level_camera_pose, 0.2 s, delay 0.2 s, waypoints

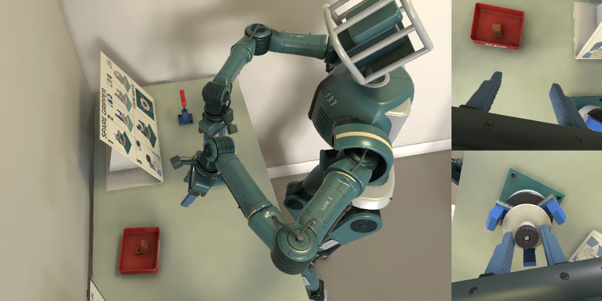R -35 998 863, 0 100 0, -66 0 -75, 38. L -114 951 639, -45 89 1, 3 0 100, 70. Base. Camera 2006, 0 77 64, 100 1 0
R491750466500600500434500425038 L471738410455589501503500600070 B500500500

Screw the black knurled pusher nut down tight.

R491750466499600500491500400017
